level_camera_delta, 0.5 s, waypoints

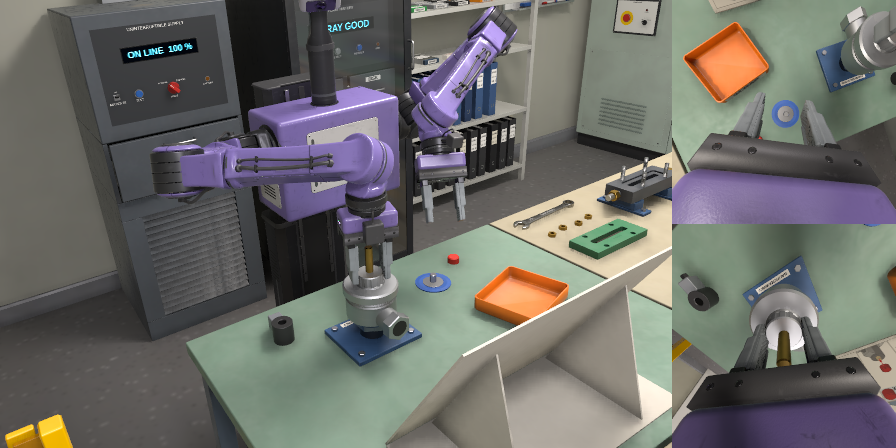R 24 527 879, 0 100 0, 97 0 23, 47. L 184 504 1040, 2 85 -53, -100 0 -4, 52. Camera 666, -3 44 90, 100 7 0

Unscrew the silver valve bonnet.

R500500500500500500515 L500500500
